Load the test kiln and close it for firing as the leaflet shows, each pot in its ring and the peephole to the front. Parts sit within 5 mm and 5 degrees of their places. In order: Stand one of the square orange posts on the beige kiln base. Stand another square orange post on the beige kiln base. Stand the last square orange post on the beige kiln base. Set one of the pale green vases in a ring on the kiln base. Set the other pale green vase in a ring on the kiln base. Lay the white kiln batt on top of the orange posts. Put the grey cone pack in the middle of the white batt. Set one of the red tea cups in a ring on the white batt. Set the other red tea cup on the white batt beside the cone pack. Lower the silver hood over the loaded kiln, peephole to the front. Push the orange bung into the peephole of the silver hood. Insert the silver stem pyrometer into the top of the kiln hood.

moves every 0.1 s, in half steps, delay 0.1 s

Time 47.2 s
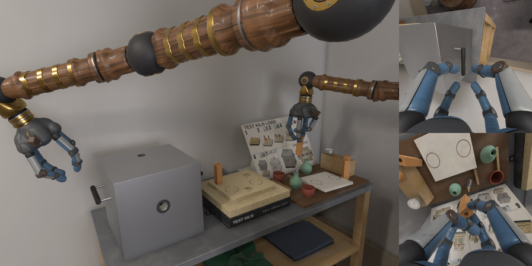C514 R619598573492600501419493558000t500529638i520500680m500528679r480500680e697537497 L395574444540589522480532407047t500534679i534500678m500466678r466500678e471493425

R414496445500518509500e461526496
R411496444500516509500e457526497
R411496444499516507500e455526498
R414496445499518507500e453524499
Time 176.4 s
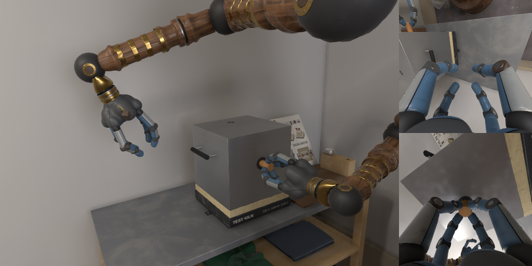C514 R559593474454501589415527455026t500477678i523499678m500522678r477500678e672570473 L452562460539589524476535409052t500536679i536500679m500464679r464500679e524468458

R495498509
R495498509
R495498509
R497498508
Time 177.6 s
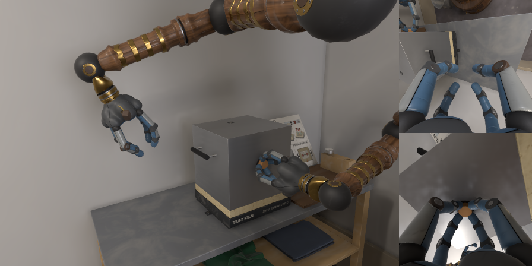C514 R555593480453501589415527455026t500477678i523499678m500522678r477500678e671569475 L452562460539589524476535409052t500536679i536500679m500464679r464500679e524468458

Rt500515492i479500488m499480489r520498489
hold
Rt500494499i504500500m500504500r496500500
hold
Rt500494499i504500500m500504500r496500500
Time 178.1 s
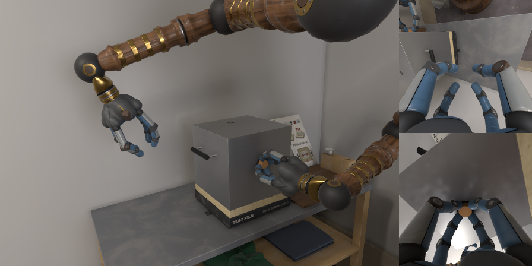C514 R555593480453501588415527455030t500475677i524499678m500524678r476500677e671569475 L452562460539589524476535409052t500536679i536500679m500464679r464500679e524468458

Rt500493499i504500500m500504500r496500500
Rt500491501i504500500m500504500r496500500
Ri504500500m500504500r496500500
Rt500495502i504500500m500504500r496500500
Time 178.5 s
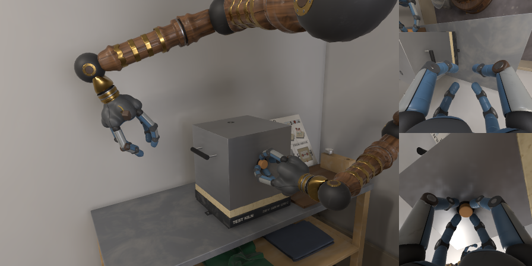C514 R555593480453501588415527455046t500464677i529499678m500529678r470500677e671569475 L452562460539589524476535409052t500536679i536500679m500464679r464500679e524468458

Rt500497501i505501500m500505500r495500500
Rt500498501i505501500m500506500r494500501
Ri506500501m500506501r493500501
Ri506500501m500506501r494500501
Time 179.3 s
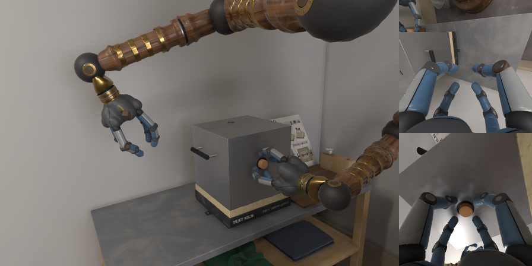C514 R556593480453501588415527455060t500460679i539500679m500539679r458500679e671569475 L452562460539589524476535409052t500536679i536500679m500464679r464500679e524468458

R519500465m499500500r500500501
R523498459m500499500r505500499
R516498468
Rr504500499
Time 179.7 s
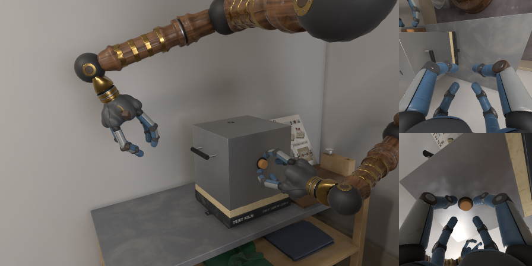C514 R560593473453501588415527455061t500460679i539500679m500540679r457500680e672570474 L452562460539589524476535409052t500536679i536500679m500464679r464500679e524468458

R501500497
hold
R502498499t500501500i499500500m500499500r502500500
R515498504493504499500
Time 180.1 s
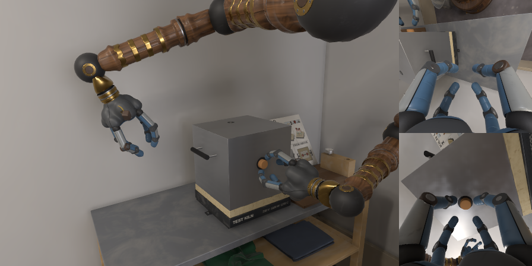C514 R560593472453501588415527455061t500460679i539500679m500540679r460500679e671570473 L452562461539589524476535409052t500536679i536500679m500464679r464500679e524468458

R531500515486506498500
R546500525478510495500
R557500534471514493500
R562502536467516495500
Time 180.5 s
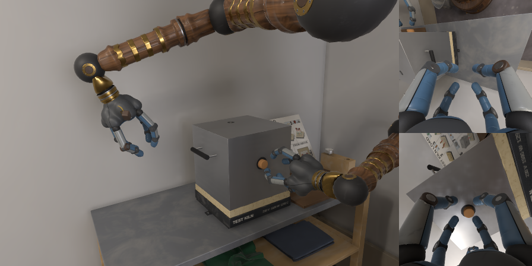C514 R567594477459514590413523457059t500461679i539500679m500539679r461500679e677568475 L452562460539589524476535409052t500536679i536500679m500464679r464500679e524468458

R565502537467518495500
R565502537466518493500
R563502537468516492500e565484488
R563500537468516492500
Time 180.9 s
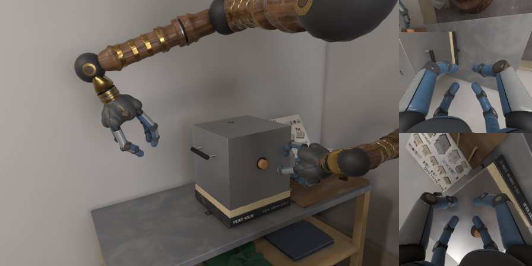C514 R582595485471538588409517463059t500461679i538500679m500539679r461500679e690564475 L452562461539589524476535409052t500536679i536500679m500464679r464500679e524468458

R565500537466518493500
R564502539466518493500
R564502539466516493500
R563502537466516493500
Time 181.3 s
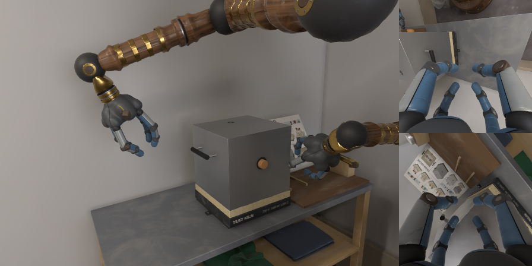C514 R598597495485563576405513471059t500461679i538500679m500539679r461500679e708559471 L452562461539589524476535409052t500536679i536500679m500464679r464500679e524468458

R563502537468516492500
R564502539468516492500e538494472
R564502539466516493500e531498471
R562502540466518493500e521500478
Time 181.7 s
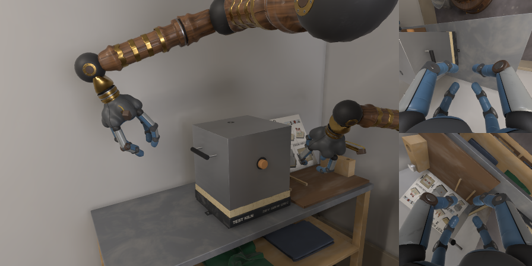C514 R611598502496579561403512479059t500461679i538500679m500539679r461500679e715556467 L452562461539589524476535409052t500536679i536500679m500464679r464500679e524468458

R559502543468516492500e509500487
R556504545468516492500
R555504548466516493500e500486520
R551504549466516493500e505458550
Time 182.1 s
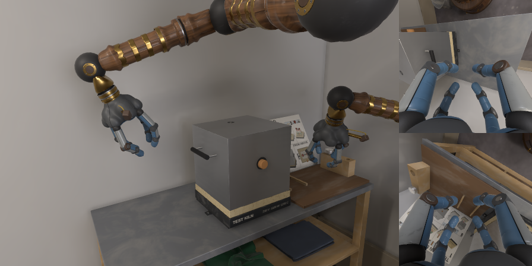C514 R625600513508593536401512489059t500461679i538500679m500539679r461500679e720555464 L452562461538589524476535409052t500536679i536500679m500464679r464500679e524468458

R551502554468516492500e510436566
R554502566476506495500e521440546
R559502577486494502500e530454517
R560504585489488505500
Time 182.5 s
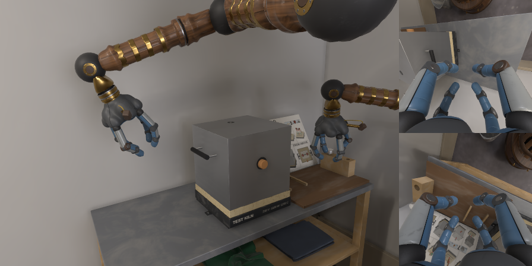C514 R638602527512598518401514491059t500461679i538500679m500539679r461500679e725543473 L452563461539589524476534409052t500536679i536500679m500464679r464500679e524468458

R556504589492486506500
R549504594494486505500
R544504598493486503500
R540504598493486503500
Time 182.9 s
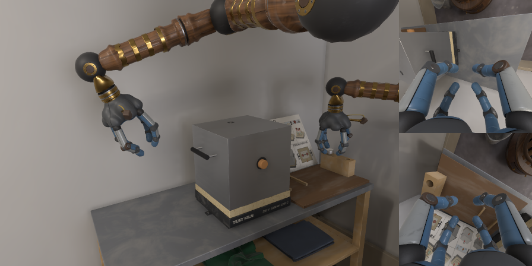C514 R649603548507599511403509479059t500461679i538500679m500539679r461500679e727535477 L453562461538589524476534409052t500536679i536500679m500464679r464500679e524468458

R540504598494486505500
R540504598495486504500
R540504598495488504500e463480545
R538504595495488502500e456480548
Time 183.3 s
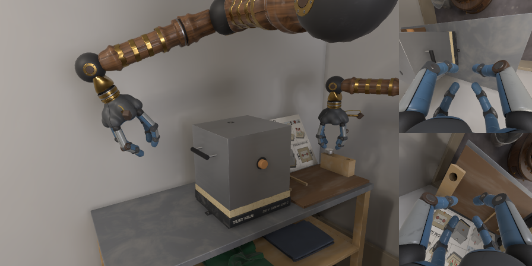C514 R656604568503600505405505470059t500461679i538500679m500539679r461500679e724531484 L453562461538589524476534409052t500536679i536500679m500464679r464500679e524468458

R539504590495486502500
R532504576496488502500
R523502555498492501500
R511500528
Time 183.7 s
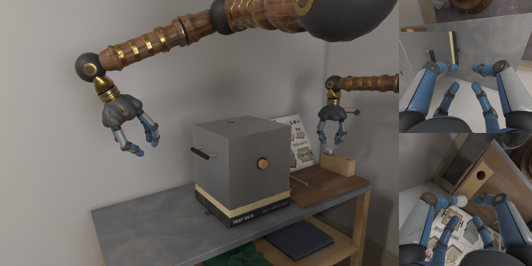C514 R664606588500600499408499461059t500461679i538500679m500539679r461500679e713524496 L453562461538589524476534409052t500536679i536500679m500464679r464500679e524468458

hold
hold
hold
hold
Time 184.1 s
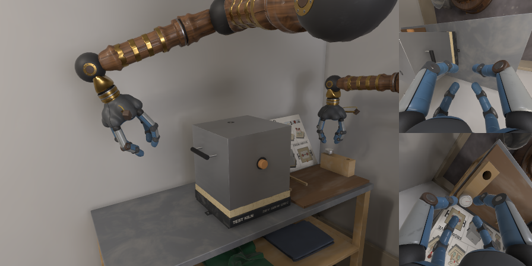C514 R665606589500600500408500461059t500461679i538500679m500539679r461500679e713524496 L453562460538589524476535409052t500536679i536500679m500464679r464500679e524468458

hold
hold
R498498496
hold
hold
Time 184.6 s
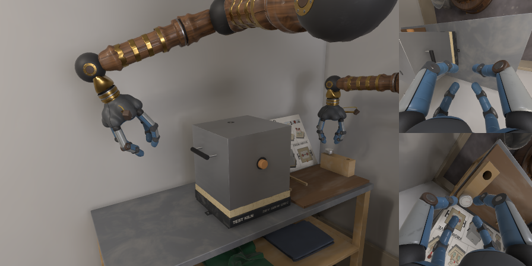C514 R664606589500600500408500461059t500461679i538500679m500539679r461500679e713524496 L453562461538589524476534409052t500536679i536500679m500464679r464500679e523468458

R498512496
R498528496
R498542496501500502500
R498546496
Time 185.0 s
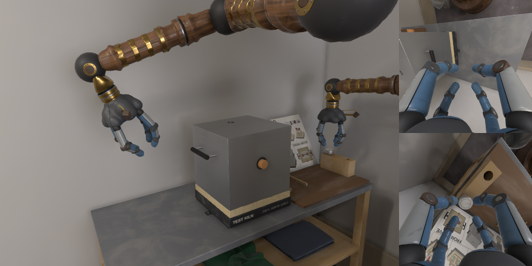C514 R664612589500600500408500461059t500461679i538500679m500539679r461500679e711527495 L453562461538589524476534409052t500536679i536500679m500464679r464500679e524468458

R498540495
R500526496
R500518496
R498514496e487498510
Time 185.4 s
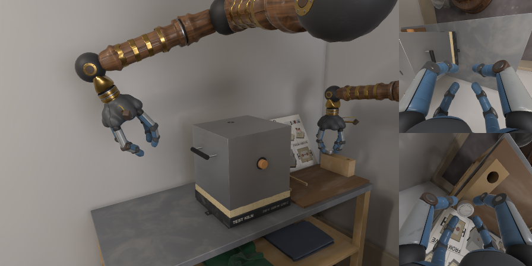C514 R664619588499600500408500461059t500461679i538500679m500539679r461500679e710530495 L453562461538589524476534409052t500536679i536500679m500464679r464500679e524468458

Re487496510
R499500498
hold
hold
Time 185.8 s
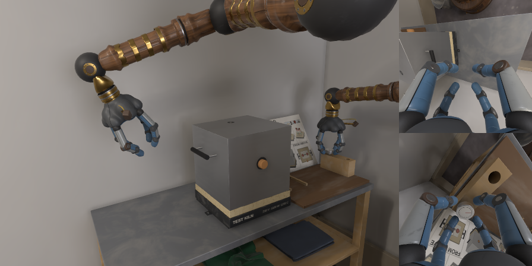C514 R664621588499600500408500461059t500461679i538500679m500539679r461500679e709530495 L453562461538589524476534409052t500536679i536500679m500464679r464500679e523468458

hold
R501496497
R501494497
R501494497
R500494496
hold
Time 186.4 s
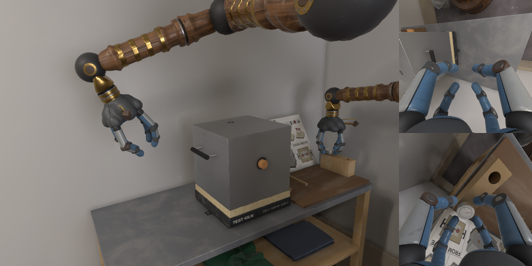C514 R664620589499600500408500461059t500461679i538500679m500539679r461500679e709530495 L453562461538589524476534409052t500536679i536500679m500464679r464500679e523468458

hold
hold
Rt500506500i495500500m500494500r506500500
Rt500512500i489500500m500489500r512500500
Rt500512500i488500500m500488500r512500500
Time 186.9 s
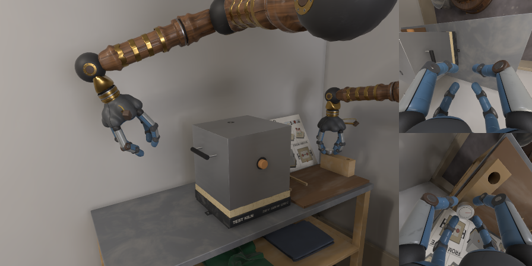C514 R664620588499600500408500461048t500467679i534500679m500534679r466500679e709530495 L453562461538589524476534409052t500536679i536500679m500464679r464500679e523468458

Rt500505498i494500498m500493498r507500498
Rt500508495i487500493m500487493r513500493
Rt500513493i482500490m500481490r519500490
R499486498t500513494i481501491m500481491r519500490
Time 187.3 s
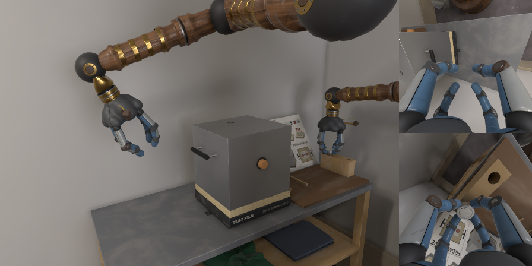C514 R665620588499600500408500461038t500472678i529499678m500529678r472500678e709530495 L453562461538589524476534409052t500536679i536500679m500464679r464500679e523468458

R499468498t500514493i479501490m500479490r521500489
R500450496t500514493m500479489r522500489
R500440496
R499436498i479500489
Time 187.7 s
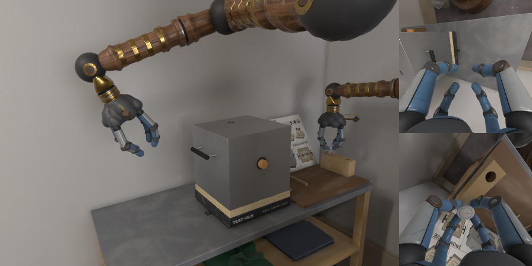C514 R664613588499600501408500461037t500472678i528500678m500529678r472500678e711528495 L453562461538589524476534409052t500536679i536500679m500464679r464500679e523468458

R499436498e505468515
R500430496
R499416498
R497404497
